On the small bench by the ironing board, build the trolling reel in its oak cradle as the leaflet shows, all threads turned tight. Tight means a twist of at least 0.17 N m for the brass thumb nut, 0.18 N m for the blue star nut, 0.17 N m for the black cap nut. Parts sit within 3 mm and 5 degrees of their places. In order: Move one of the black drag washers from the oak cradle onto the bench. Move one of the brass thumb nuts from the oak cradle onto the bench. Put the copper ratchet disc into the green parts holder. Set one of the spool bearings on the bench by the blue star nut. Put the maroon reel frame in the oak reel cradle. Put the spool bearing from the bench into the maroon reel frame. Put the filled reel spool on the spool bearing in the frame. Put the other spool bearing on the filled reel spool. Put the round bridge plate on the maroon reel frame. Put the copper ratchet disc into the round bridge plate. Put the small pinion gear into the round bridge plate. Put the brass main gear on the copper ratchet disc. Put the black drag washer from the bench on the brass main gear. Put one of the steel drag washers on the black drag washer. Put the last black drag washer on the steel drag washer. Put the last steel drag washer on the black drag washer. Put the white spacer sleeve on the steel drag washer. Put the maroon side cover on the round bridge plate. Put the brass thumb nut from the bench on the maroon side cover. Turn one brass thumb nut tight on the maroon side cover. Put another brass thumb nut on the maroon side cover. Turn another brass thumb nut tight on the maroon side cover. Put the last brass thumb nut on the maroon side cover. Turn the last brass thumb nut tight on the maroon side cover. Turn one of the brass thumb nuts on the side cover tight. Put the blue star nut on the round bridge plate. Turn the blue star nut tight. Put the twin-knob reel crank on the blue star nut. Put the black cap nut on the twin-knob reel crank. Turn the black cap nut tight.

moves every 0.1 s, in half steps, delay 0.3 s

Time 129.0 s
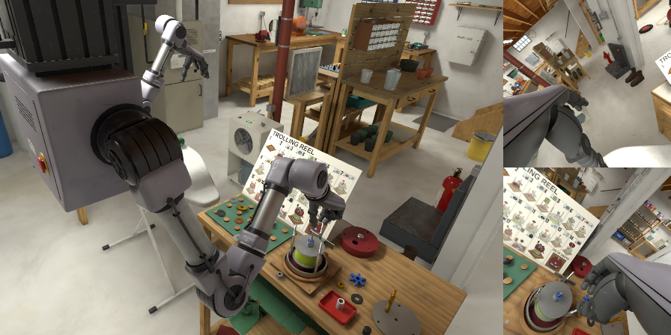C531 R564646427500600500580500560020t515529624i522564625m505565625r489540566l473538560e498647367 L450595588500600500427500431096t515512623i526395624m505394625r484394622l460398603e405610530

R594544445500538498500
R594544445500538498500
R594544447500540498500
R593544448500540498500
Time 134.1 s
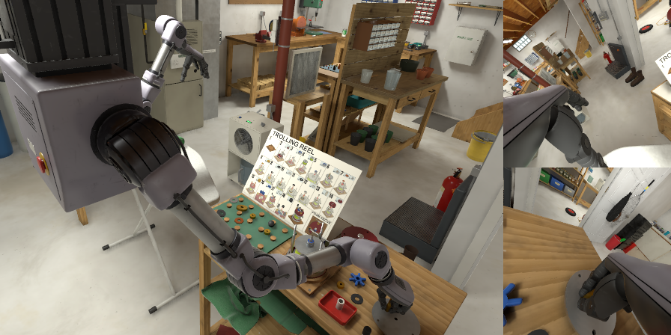C531 R615693399500600500600500491003t515534624i521551625m505554625r488541557l473538553e514638373 L450595588500600500427500431096t515512623i526395624m505394625r484394622l460398603e405610530

R498388502500496500500t502519493i499490496m500490494l500501499
R487392508500488500500t502520493i499489496m500489494
R476402514500478502500
R465434520498470502500t502519493i499489495
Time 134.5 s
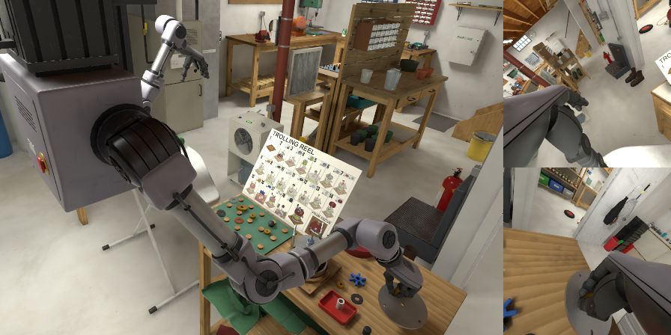C531 R615675398501600500600499491002t515535624i521551625m505554625r488543556l472539551e515636368 L450595588500600500427500431096t515512623i526395624m505394625r484394622l460398603e405609530

R459460523498464500500
R453482524500462502500
R455488524500462502500
R456488526500462500500
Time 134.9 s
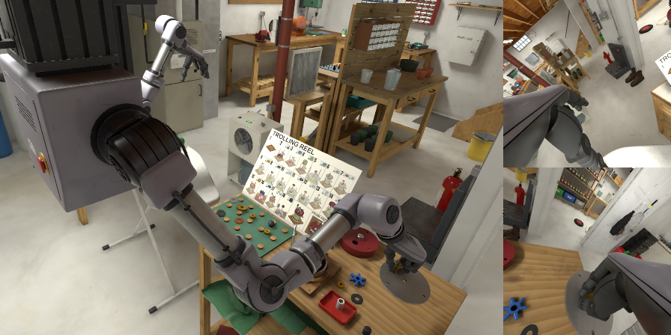C531 R610658402501600499600499508002t515535624i521551625m505554625r488543555l472540551e517633361 L450595588500600500427500431096t515512623i526395624m505394625r484394622l460398603e405609530

R456490526500462500500
R456490526500462500500
R455490524500464502500
R456490526500464502500
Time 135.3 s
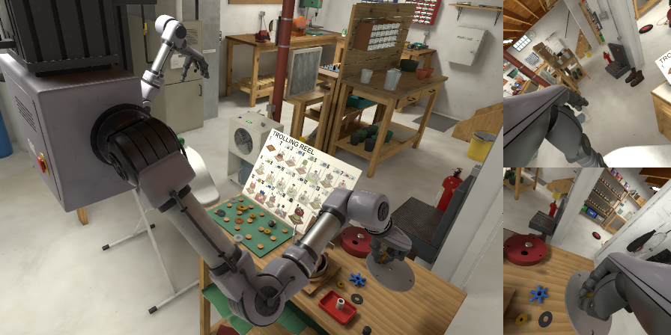C531 R600655407501600499594499534002t515535624i521551625m505554625r488543555l472540551e515633353 L450595588500600500427500431096t515512623i526395624m505394625r484394622l460398603e405609530

R456490526500462500500
R458490525502462500500
R455490524502462502500
R455488524500462502500
